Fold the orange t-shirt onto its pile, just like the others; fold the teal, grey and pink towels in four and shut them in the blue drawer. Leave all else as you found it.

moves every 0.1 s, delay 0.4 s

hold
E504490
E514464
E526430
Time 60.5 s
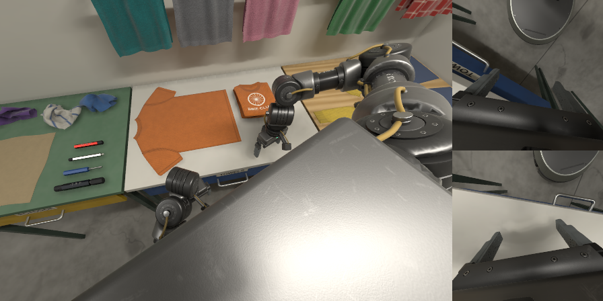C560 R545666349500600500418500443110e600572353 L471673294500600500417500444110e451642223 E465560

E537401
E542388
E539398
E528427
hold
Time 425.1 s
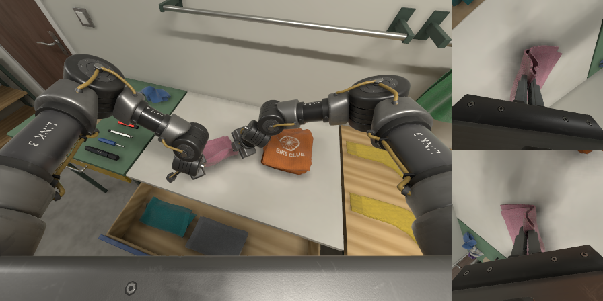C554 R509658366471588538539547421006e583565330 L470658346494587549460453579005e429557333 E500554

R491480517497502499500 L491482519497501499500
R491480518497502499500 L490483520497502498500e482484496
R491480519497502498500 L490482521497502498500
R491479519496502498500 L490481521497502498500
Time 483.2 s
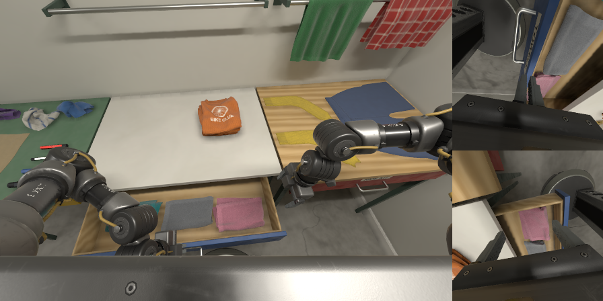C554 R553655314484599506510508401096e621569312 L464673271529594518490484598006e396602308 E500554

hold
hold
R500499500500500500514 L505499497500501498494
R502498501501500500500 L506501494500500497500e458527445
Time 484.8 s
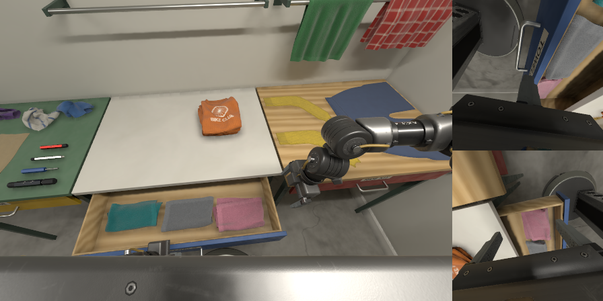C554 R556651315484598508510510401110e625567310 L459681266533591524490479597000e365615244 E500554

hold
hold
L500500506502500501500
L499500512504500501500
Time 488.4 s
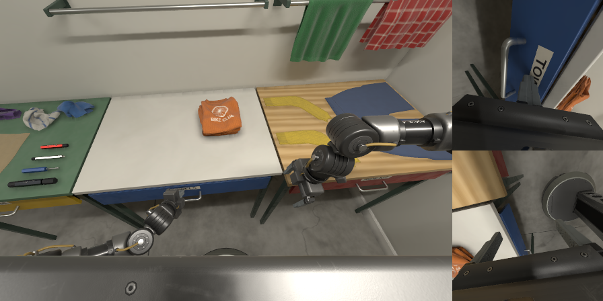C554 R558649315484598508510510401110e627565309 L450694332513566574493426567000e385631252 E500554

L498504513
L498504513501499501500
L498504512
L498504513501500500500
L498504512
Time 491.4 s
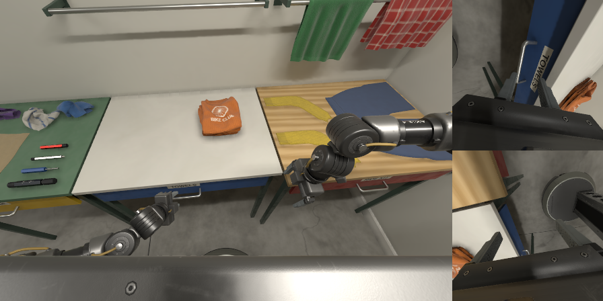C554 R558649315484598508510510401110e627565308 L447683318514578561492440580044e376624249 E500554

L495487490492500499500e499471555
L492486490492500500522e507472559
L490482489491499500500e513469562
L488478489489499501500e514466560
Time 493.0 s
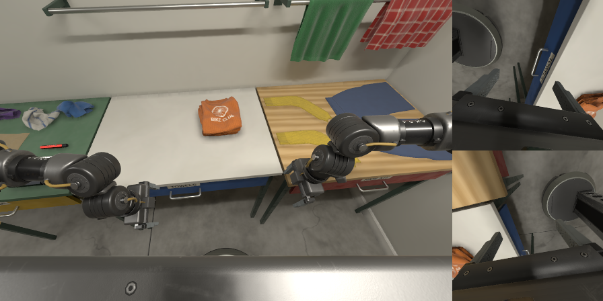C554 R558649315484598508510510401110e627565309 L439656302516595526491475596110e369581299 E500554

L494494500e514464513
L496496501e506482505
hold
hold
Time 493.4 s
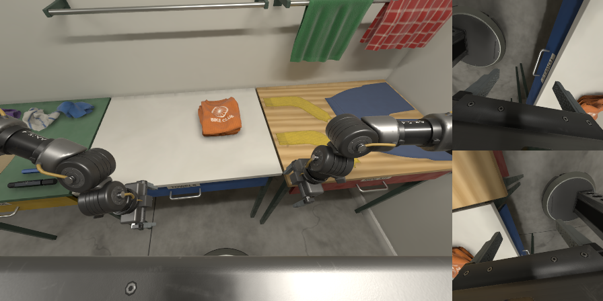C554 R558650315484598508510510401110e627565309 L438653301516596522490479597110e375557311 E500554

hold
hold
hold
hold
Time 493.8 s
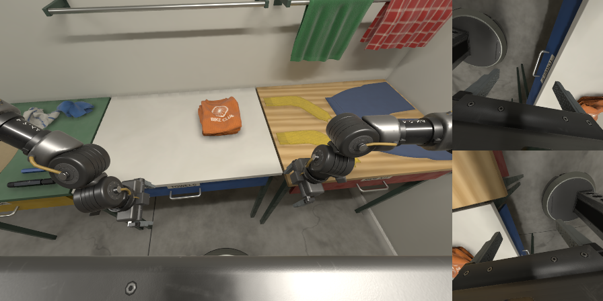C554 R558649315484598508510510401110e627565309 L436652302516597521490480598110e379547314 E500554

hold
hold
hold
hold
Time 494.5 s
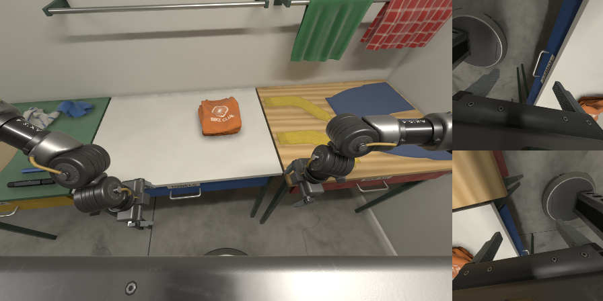C554 R558649315484598508510510401110e627565309 L436652301516597521490481598110e379547314 E500554

done
